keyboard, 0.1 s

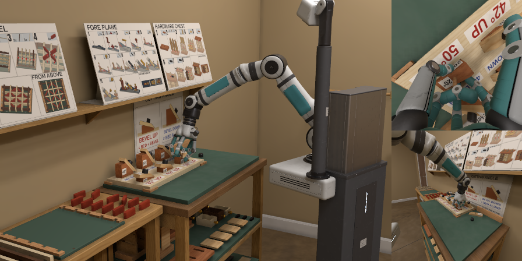R -69 593 2122, -23 94 -27, -86 -7 51, 33, tips 0 -23 147, 109 -35 131, 15 21 147, -14 21 147, 20 6 93. Base. Camera 1473, 0 22 98, 100 0 0

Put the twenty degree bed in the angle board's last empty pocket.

> x15
